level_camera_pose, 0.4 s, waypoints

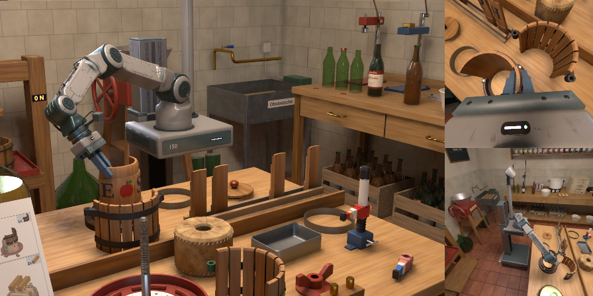R -324 506 1517, 60 79 -11, -20 1 -98, 13. Base. Camera 681, 0 27 96, 100 0 0
R419626629560579489480501402013 B500500500

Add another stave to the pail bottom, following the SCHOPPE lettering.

R419625629560579489480501402030
